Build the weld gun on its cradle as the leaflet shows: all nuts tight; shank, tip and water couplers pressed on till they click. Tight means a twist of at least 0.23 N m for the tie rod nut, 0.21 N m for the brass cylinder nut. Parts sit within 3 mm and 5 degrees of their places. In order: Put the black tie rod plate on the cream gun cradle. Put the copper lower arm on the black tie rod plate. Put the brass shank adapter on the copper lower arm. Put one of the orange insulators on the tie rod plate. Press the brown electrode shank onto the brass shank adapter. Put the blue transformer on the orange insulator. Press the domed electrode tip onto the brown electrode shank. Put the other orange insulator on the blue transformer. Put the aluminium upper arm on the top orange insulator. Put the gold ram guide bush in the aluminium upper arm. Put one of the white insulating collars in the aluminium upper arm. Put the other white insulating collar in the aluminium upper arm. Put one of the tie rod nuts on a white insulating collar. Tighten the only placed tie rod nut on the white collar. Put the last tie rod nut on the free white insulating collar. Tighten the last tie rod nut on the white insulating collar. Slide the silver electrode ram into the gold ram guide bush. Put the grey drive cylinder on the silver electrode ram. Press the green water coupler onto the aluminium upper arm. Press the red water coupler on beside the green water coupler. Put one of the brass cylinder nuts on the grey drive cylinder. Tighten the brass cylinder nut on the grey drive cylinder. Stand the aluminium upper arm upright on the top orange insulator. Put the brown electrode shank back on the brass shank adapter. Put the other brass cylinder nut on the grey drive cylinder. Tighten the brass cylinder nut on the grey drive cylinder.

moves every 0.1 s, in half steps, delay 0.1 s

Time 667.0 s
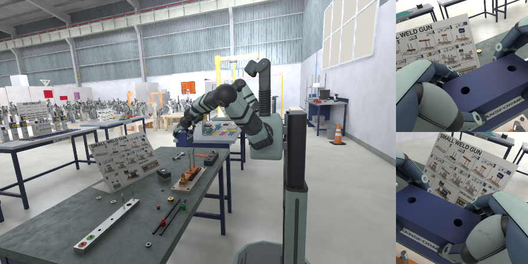C511 R480560564482582445405501532048t513509605i518569605m504569606r490570602e573492609 L475562546518582555595500470048t512491605i517431605m504431605r489431602e529504454

hold
hold
hold
hold
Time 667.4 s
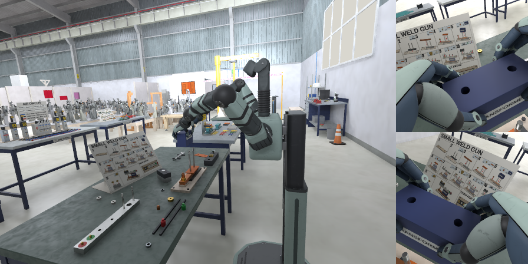C511 R480560564482582445405501532048t513509605i518569605m504569606r490570602e573492609 L474562546518582555595500470048t512491605i517431605m504431605r489431602e529504453

hold
hold
R514500498 L513500496
R525506495502500501500 L524506492502500501500
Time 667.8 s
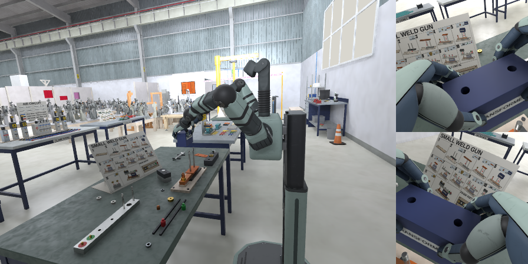C511 R480561564482582445405501532048t513509605i518569605m504569606r490570602e573492609 L474562546518582555595500470048t512491605i517431605m504431605r489431602e529504454

R531510493 L530510491
R530512495503500504500 L528512490504500502500
R525512495 L524512492
R520508497 L519508494
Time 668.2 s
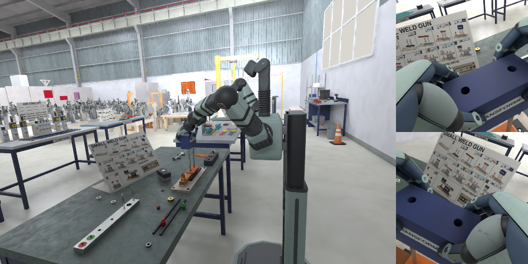C511 R485564562481582447405499531048t513509605i518569605m504569606r490570602e574491608 L480566544517581557595501469048t512491605i517431605m504431605r489431602e530506450

R516502499502500501500 L513502496
R512498502 L511500497501500503500
L508496497
L505494498500500500500
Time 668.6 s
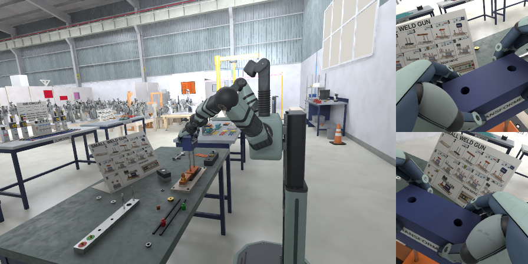C511 R487566561481583447405498531048t513509605i518569605m504569606r490570602e574491608 L482568543516581557595502469048t512491605i517431605m504431605r489431602e530507448

hold
hold
R505494503498500499500 L505492498498498499500
R507496504496500498500 L507492499496498498500
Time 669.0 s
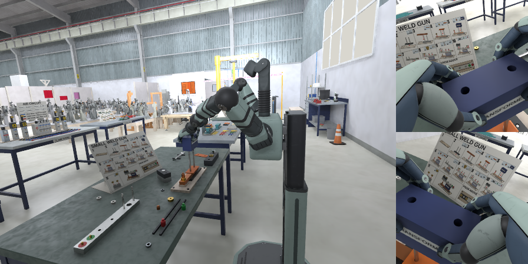C511 R487566561481583447405499531048t513509605i518569605m504569606r490570602e574491608 L482568543517581557595502469048t512491605i517431605m504431605r489431602e530507448

R509498505 L507496499
R507500504 L504500500
R505502503 L503502499
R504502502 L504502497
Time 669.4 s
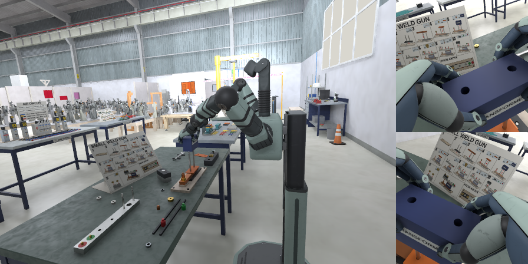C511 R487568561482582446405500531048t513509605i518569605m504569606r490570602e574491608 L482569543517581556595501470048t512492605i517432605m504431605r489431602e530506449

hold
R505494503
hold
Lt505458486m499515497
R505496503 L504494500
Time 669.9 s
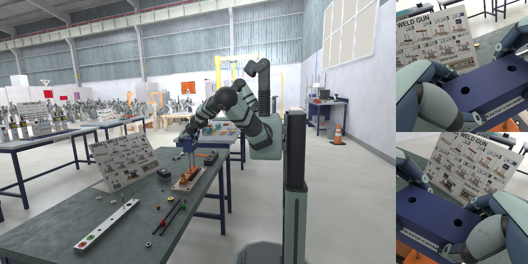C511 R487569561482582446405500531048t513509605i518569605m504569606r490570602e573492608 L482570543517581556595501470048t512491605i517431605m504431605r489431602e529507449

R505506503500502500500 L503506499
R505518503 L503518499501500498500
R504532502 L502532496
R504544502 L504544497
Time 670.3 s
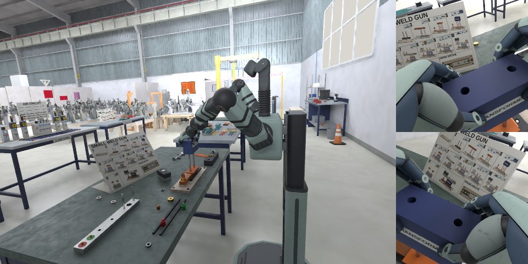C511 R487572561482582446405500532048t513509605i518569605m504569606r490570602e571493608 L482574543518581556595500469048t512491605i517431605m502431606r489431602e528508450

R505554503 L503554499
R505558503 L503558499
R506560501 L504560497
R506558501 L504558497
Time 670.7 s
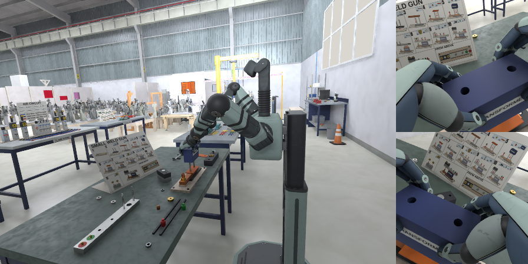C511 R487586561482582446405500532048t513509605i518569605m504569606r490570602e563497608 L482587543518581556595500469048t512492605i517432605m502431606r489431602e522513451

R506552501 L504552497
R506542501 L503542499
R505528503 L503530499
R505516503 L503518499
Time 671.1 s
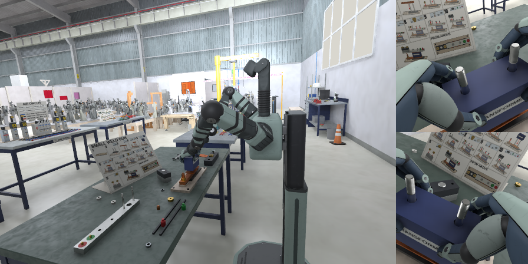C511 R487598561482583446405500532048t513509605i518569605m504569606r490570602e555504608 L482599543518581556595500469048t512492605i517432605m502431606r489431602e516519453

hold
R506494501
hold
hold
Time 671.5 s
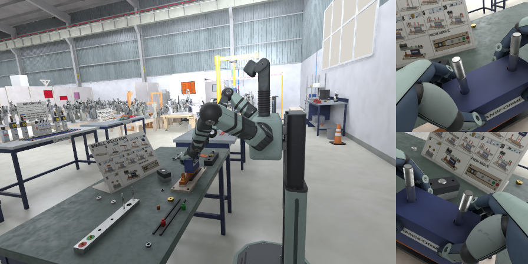C511 R487600561482583446405500532048t513509605i518569605m504569606r490570602e553506608 L482601543518581556595500469048t512492605i517432605m502431606r489431602e514521454

R504498500497500501500t503534491i499481497m501488497r500495500 L503498499497498501500t503467492i500518497m501511498r501505500
R504496500t501512499i500494500m500496500r500498500 L503496499t501488499i500506499m500504499r500502500
R505490503t500499500i501500500m500501500r500501500 L503490499497500501500t500501500i500499500m500499500r500499500
R505482503i501500500 L502484496
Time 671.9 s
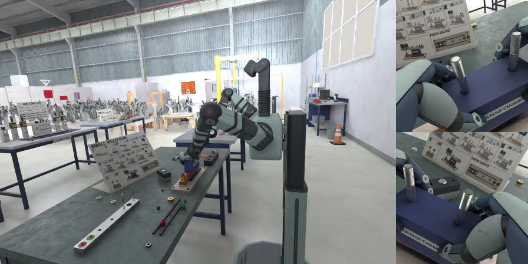C511 R487600561482582445405500532049t512508605i517570606m504570606r489570602e553506609 L482601543517582555595500470050t512493605i517431605m502431606r489431602e514520454

R509468509503500499500t501500500i500501500m500501500r500501500 L501470489497500501500i500499500m500499500r500499500
R511456517505500498500t501500500m500501500r500501500 L500456482493500501500t501499500i500499500m500499500r500498500
R512440529516500495500t500498500i500502500m500503500r500503500 L496438473484500505500t501501500i500497500m500497500r500497500e539458491
R516426542527500491500t500495499i500506499m500506499r500506500 L492424462474500507500t501505499i500493500m500494500r500494500e552444495
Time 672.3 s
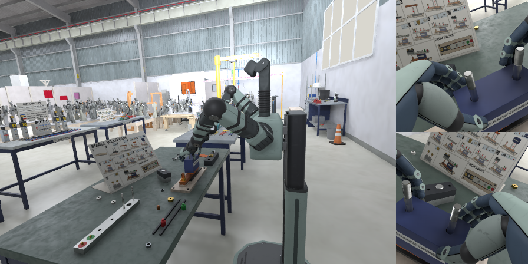C511 R488592564483584448405500532053t513506605i518571606m504572606r489572602e558502609 L481594540516584552595500470053t512494605i517430605m502429606r489429602e518516452

R520422553530500491500t500493500i500509500m500509500r500509500 L490422450469500509500t500507500i500491500m501491500r500491500e557444498
R522428561530500491500t500494500i500508500m500507500r500508500 L486428439468498510500i501492500m501492500r500492500
R522440566530500491500t500497500i500503500m500503500r500504500 L481440436470498509500t500502500i501496500m501496499
R521456560527500491500m500499500r501500500 L482454443474500507500t500499500i501500500m501500499r500499500
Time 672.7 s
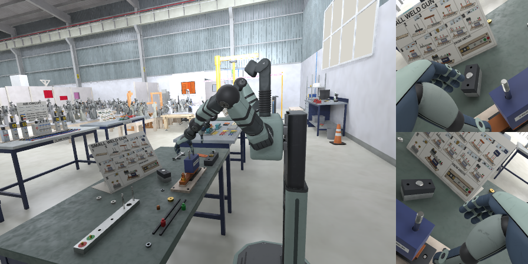C511 R493577576489594468405500531069t513499604i518581605m504581606r489581602e574491606 L478578528510594532595500470069t512501604i517420605m503420606r489419602e530505450

R512476538516500495500t500501500i500498500m500498500r500498500 L489474465484500505500i500502500m500502500r500502500
R503490513i500498500m500498500r500497500 Li500502500m500502500
hold
hold
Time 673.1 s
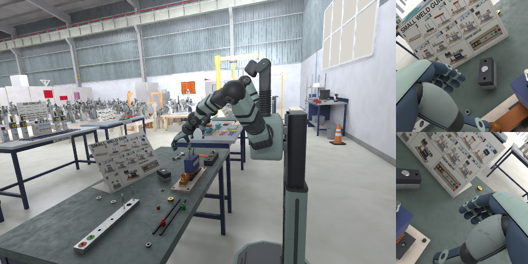C511 R495572583492597477405500531066t513500604i518579605m504579606r490579602e580488604 L476574521507597523595500470066t512500604i518421605m503422605r489421602e536501450

R504500500
hold
L504496502
L504498505
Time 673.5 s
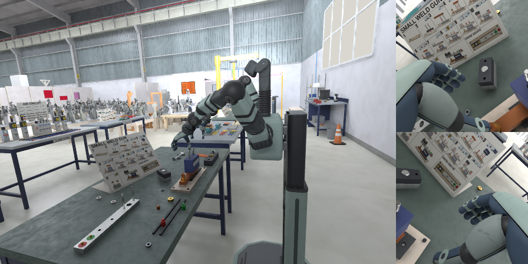C511 R495572583492597477405500531066t513500604i518578605m504579606r490579602e580488604 L476574521507597523595500470066t512500604i518421605m503422605r489421602e536501450

hold
hold
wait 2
Lt500501500i499499500m500505499r500502500
Lt501504500i498495500m500522493r500514498
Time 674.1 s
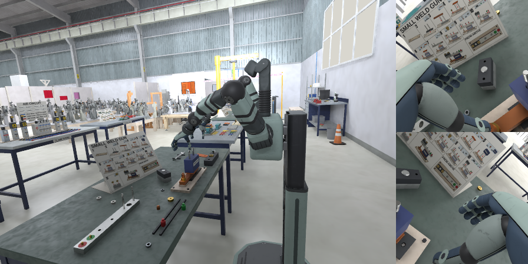C511 R495572583492597477405500531066t513500604i518578605m504579606r490579602e580488604 L476574522507597523595500470066t512500604i518421605m503422605r489421602e536501450

Lt500508499i496492499m501534478r501537483
Lt500509499i496492498m502533467r502540466
Lm501519467r503527459
Lm501507480r502510474
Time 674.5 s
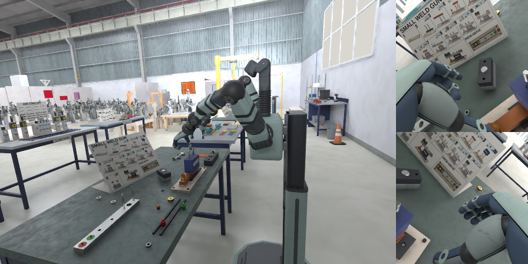C511 R495572583492597477405500531066t513500604i518578605m504579606r490579602e580488604 L476574522507597523595500470060t512508604i514414604m504457583r490457585e536501450

Lm500501492
Lm500500497r500500495
hold
hold
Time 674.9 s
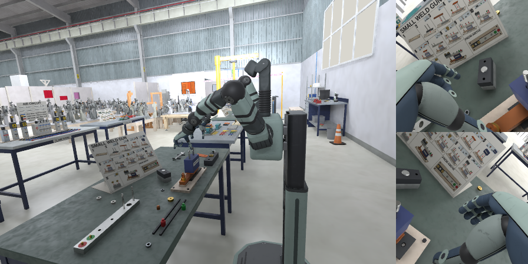C511 R495572583492597477405500531066t513500604i518578605m504579606r490579602e580488604 L476574522507597523595500470061t512511603i513411603m505463563r492467558e536501450

L488520471496498500500t501499500i500504501
L473542443493494501500t501496501i500511497
L466556426491490500500t500493501i500513493
L464562421490490502500t500491498i500512489
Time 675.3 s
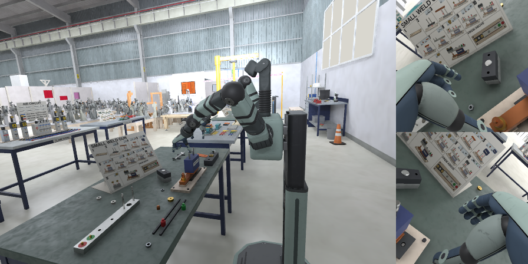C511 R495572583492597477405500531066t513500604i518578605m504579606r490579602e580488604 L473578516506598521596500472056t513509604i513417604m505463563r492467556e535503448

L463562420490490502500t500490493i500510491
L462560422490490502500t500489488i501509494
L463560423489490503500t500490489i501510498
L464562421489490503500t500490493i500505500e480540478
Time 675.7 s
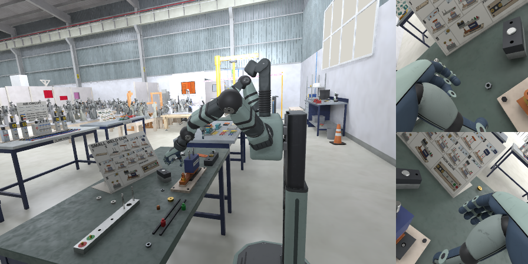C511 R495572583492597477405500531066t513500604i518578605m504579606r490579602e580488604 L464592498505599514598498479035t513496598i513433592m505463563r492467556e531510443

L463562420489490503500t500490497i500505500
L463562420489490503500t500494499i500502499
L462560422489490503500t500493498i502511496m500500498r500500498
L464558425492490503500t500501500i500501500m501500500r500500499
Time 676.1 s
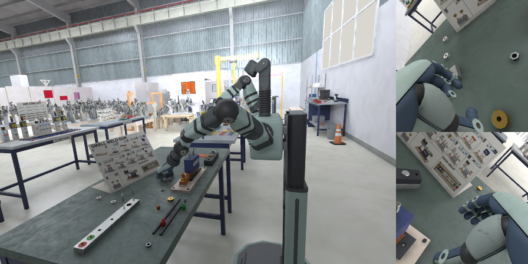C511 R495572583492597477405500531066t513500604i518578605m504579606r490579602e580488604 L455607480502600506599499487020t513484591i514440592m505463563r492467556e527519439

L469550434492490503500t501499500
L477538448494492503500i500499501m500500501
L488520471t501498500i500498501r500500501
Li500499500
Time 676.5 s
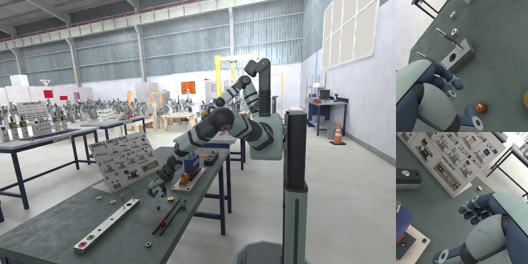C511 R495572583492597477405500531066t513500604i518578605m504579606r490579602e580488604 L448618465501600501600500494017t514482591i514442591m506463562r492466555e523525438

Lt500499500
hold
hold
hold
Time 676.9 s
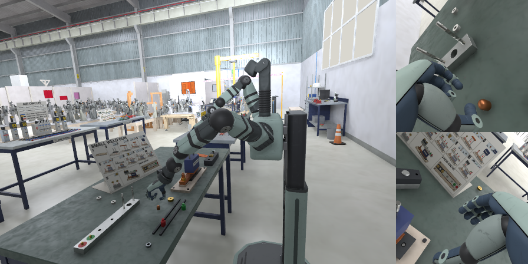C511 R495572583492597477405500531066t513500604i518578605m504579606r490579602e580488604 L447619464500600500600500494016t514480591i514441591m505463562r492466556e523526438

hold
L501498503
hold
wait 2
L509514500
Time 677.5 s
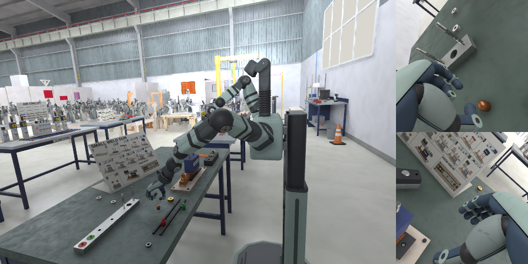C511 R495572583492597477405500531066t513500604i518578605m504579606r490579602e580488604 L447619464500600500600500494016t514480591i514441591m505463562r492466556e522526438

L514530498
L513534497
L504528500
L502522501
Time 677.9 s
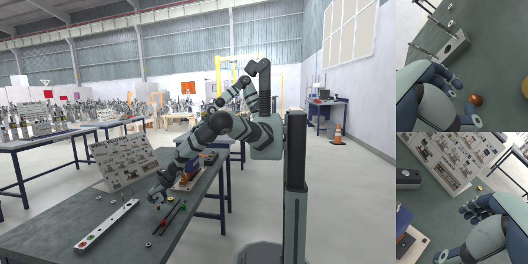C511 R495572583492597477405500531066t513500604i518578605m504579606r490579602e580488604 L449624464500600500600500494016t514480591i514441591m505463562r492466556e521529438

L502518501t500498500i500501500
L502512501t500495500i500505500
hold
Li500505500
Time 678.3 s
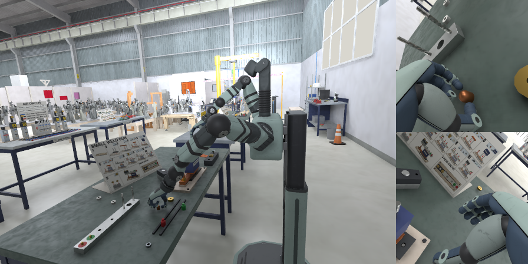C511 R495572583492597477405500531066t513500604i518578605m504579606r490579602e580488604 L449629464500600500600500494013t514479591i514443591m505463562r492466556e520531439

Lt500498500i500505500
L504498502i500505500
Lt500498500i500505500
Lt500501499i500501499
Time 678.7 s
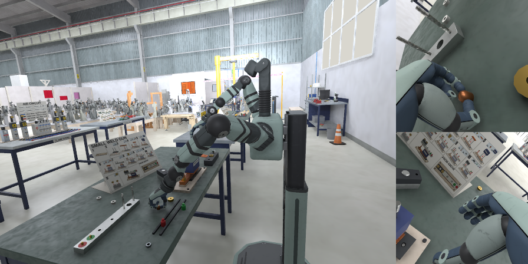C511 R495572583492597477405500531066t513500604i518578605m504579606r490579602e580488604 L449629464500600500600500494007t514475591i515448592m505463562r492466556e519531439

Lt501498498i501502498m500500499r500500499
Lt501496497i501504497m500500497r500500497
hold
Lt500495499i500505498m500500497r500500497
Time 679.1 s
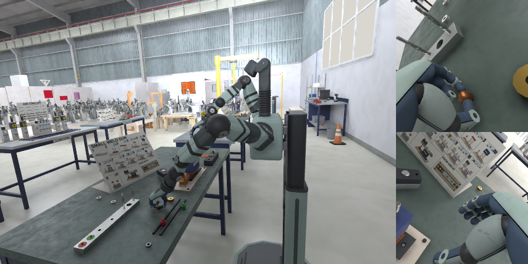C511 R495572583492597477405500531066t513500604i518578605m504579606r490579602e580488604 L449629464500600500600500494006t515475589i515450591m505463561r492466554e519531439

Li501506498m500500497
Lt500493498i501508497r500500498
Lt502486493i503514492m500500497r500500498
Lt503478487i505520486r500500498
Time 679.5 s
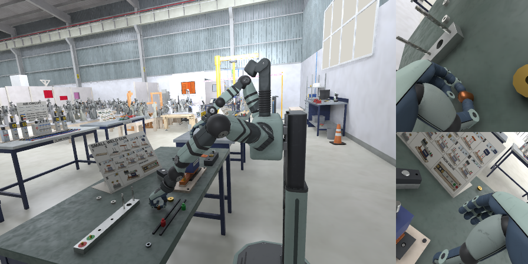C511 R495572583492597477405500531066t513500604i518578605m504579606r490579602e580488604 L449629464500600500600500494005t514474590i515450591m505463557r492466551e519531439

Lm500500498r500499498
Lt503481489i504518488m500500498r500499498
Lt502485493i503514492m500500498r500499498
Lt501489495i502511494m500500498r500499498
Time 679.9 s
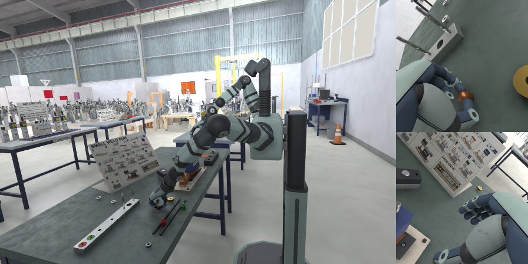C511 R495572583492597477405500531066t513500604i518578605m504579606r490579602e580488604 L449629464500600500600500494005t515474590i515450592m505463554r492465548e520531438

Lm500499498
Lm500499499r500499499
L502496501
L502488501
L504476502
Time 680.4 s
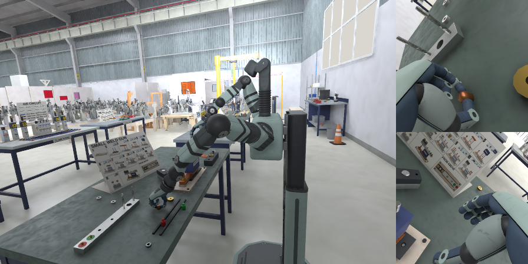C511 R495572583492597477405500531066t513500604i518578605m504579606r490579602e580488604 L449629464500600500600500494005t514474590i515450592m505462552r492464547e520531439

L506466505e511486497
L508460511497500501500e511486497
L514458525497504501500e511478501
L521458542500506500500
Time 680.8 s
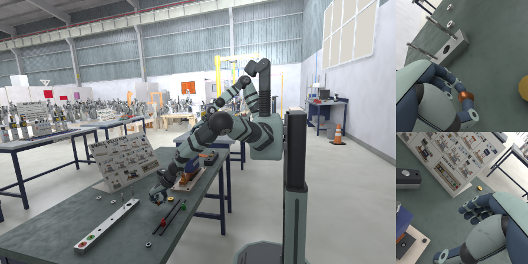C511 R495572583492597477405500531066t513500604i518578605m504579606r490579602e580488604 L449623465500600500600500494005t514474590i515450592m505462552r492464547e522528437

L532460564502508501500
L541462582501512503500
L545462591499514502500
L546460594499514502500
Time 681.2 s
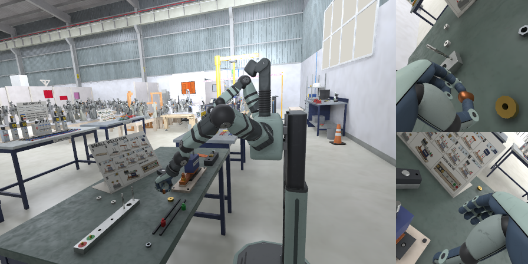C511 R495572583492597477405500531066t513500604i518578605m504579606r490579602e580488604 L455614478498600500599502487005t514474590i515450592m505462552r492464547e524521440

L546460594501512503500
L544460593501512503500
L545462591501514503500
L544466588499514502500e496468552
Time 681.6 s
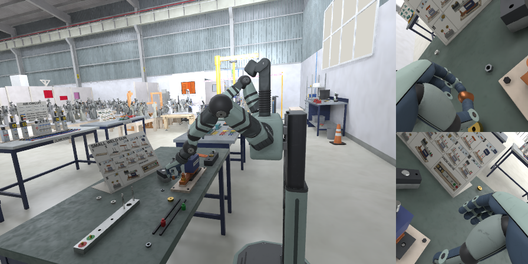C511 R495572583492597477405500531066t513500604i518578605m504579606r490579602e580488604 L464606498496600501597504478005t514474590i515450592m505462552r492464547e523512450

L534480569500510500500t502488495i503512493
L524498546500506500500t501489495i502511493
L515510528502504501500
L511518517
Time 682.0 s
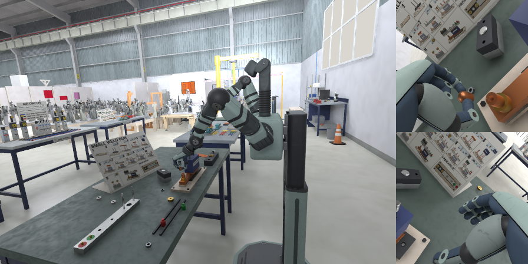C511 R495572583492597477405500531066t513500604i518578605m504579606r490579602e580488604 L472602513496600501595504470005t514474590i515450592m505462552r492464547e522507459

L507512508500502500500
L503502504t502489495
L504498502
hold
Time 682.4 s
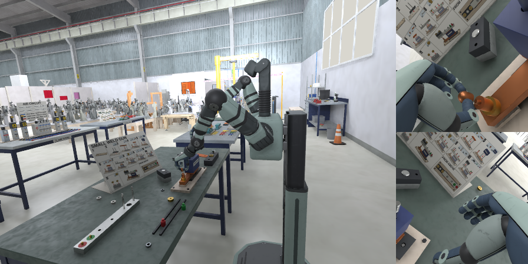C511 R495572583492597477405500531066t513500604i518578605m504579606r490579602e580488604 L473604516495600501595505469005t514474590i515450592m505462552r492464547e520508462

hold
L504504500
L506510501502500501500
hold
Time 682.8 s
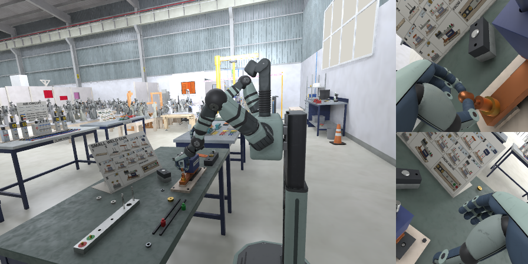C511 R495572583492597477405500531066t513500604i518578605m504579606r490579602e580488604 L473605516495600501595505469005t515474590i515450592m505462552r492464547e520508462

hold
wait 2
L503500499
L503504499
L502506501498500499500
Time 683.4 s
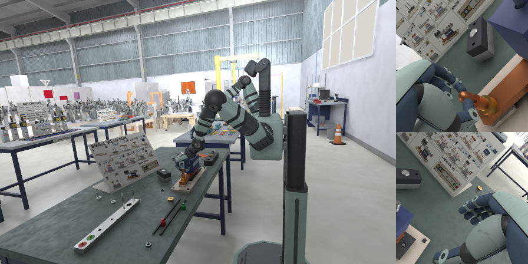C511 R495572583492597477405500531066t513500604i518578605m504579606r490579602e580488604 L474606516495600502595505469005t515474590i515450592m505462552r492464547e519509462

L502502501
hold
hold
L502502501
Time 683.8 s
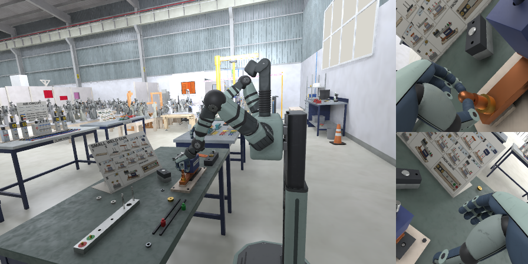C511 R495572583492597477405500531066t513500604i518578605m504579606r490579602e580488604 L474607516496600501595505469005t515474590i515450592m505462552r492464547e519509462

L502504501
L503506499t501488495i502512493
L503508499t501485493i503514491
L502510501t502483492i501516489
